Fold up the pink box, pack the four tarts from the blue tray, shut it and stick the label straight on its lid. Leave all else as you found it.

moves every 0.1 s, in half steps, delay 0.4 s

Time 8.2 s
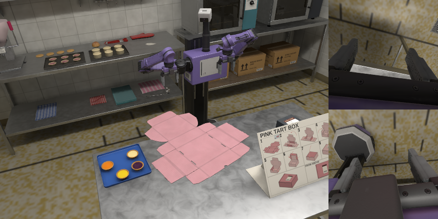C533 R495712668500600500408500461094e445699722 L594699675500600500592500539094e648659737

hold
R500496500 L500496500
R500486500e500488500 L500486500e500488500
R500472500e500474500 L500472500e500472500
R500458500e500458500 L501458502e500456500
R501446502e501450497 L501446502e498448501
R501436502e501448497 L501436502e496444502
R500436500e499446498 L500436500e496442502
R500436500e500446500 L500438500e498442501
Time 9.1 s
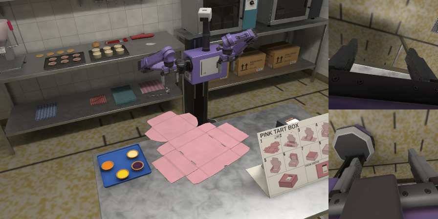C533 R495709668500600500408500461094e445695722 L594696675500600500592500539094e648655737

R502440499e500446500 L500442500e500444500
R502440499e500446500 L500442500e500444500
R502442499e500444500 L500444500e500444500
R500442500e500444500 L500442500e500442500
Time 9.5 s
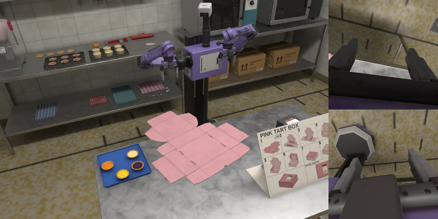C533 R495700668500600500408500461094e446688722 L594687675500600500592500539094e648648737

R500442500e500444500 L500444500e500442500
R501442502e500444500 L500444500e500444500
R501442502e500444500 L500442500e500444500
R500442500e500444500 L501442502e500444500
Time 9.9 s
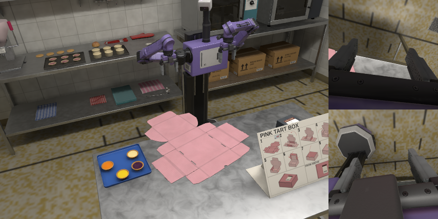C533 R495690668501600499408500461094e446678721 L594677675500600500592500539094e648638737

R500446500e500444500 L501448502e503444501
R500456500e499448503 L503458501e506450499
R502472499 L502474499e504466498
hold
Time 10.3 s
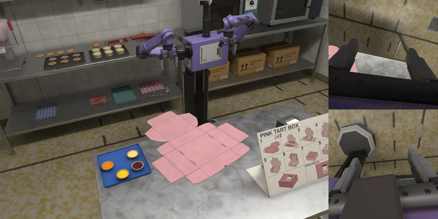C533 R495680668500600500408500461094e446668722 L594667675500600500592500539094e648628737

hold
hold
hold
hold
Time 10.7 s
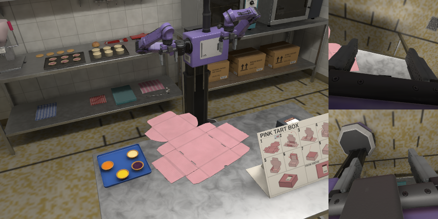C533 R495673668500600500408500461094e445660722 L594660675500600500592500539094e649619737

B500500499
B501500495
B503500489
B505500482
B506500476
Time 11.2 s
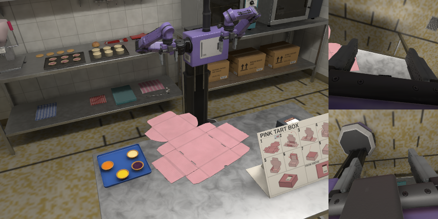C533 R495672668500600500408500461094e446659722 L594659675500600500592500539094e648619737

R498500501 L497500499 B507500471
B509500465
B511500459
B512500454
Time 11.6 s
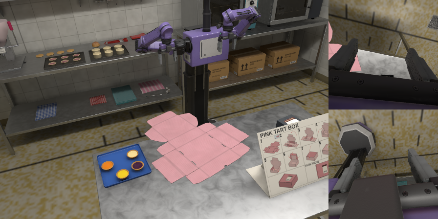C533 R492672669500600500407500464094e444659724 L592659673500600500593500536094e648619734

B513499449
R498500501 B514499444
B516499440
B517499436
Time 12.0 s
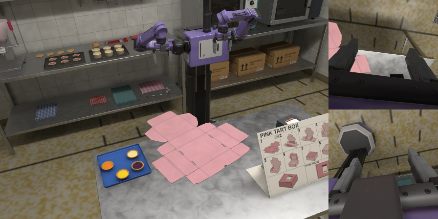C533 R483672674500600500404500474094e441659734 L582659668500600500596500527094e644619722

B518499431
B519499428
L498498501 B520499425
B520498421
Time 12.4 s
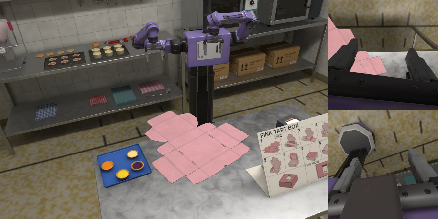C533 R469672683500600500401500490094e437659749 L566659661500600500599500510094e636619704

B521498418
R499500503 B521498418
B522498417
B522498415
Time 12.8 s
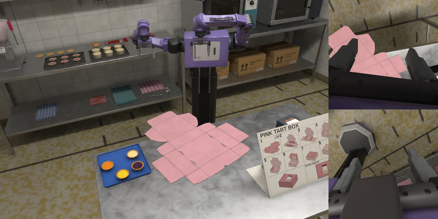C533 R453672698500600500401500511094e437659769 L543659655500600500599500489094e621619683

L500500500 B522498415
B522498414
B523498414
B522498415
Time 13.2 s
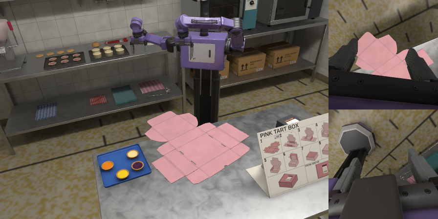C533 R440672720500600500406500535094e441659793 L516659656500600500594500465094e598619664

B522498416
B522498417
B521498420
B520498422
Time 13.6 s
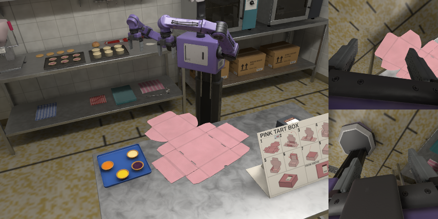C533 R432672745500600500419500558094e452659815 L489659664500600500581500442094e571619650

B519498424
B519498427
B518498431
B517498436
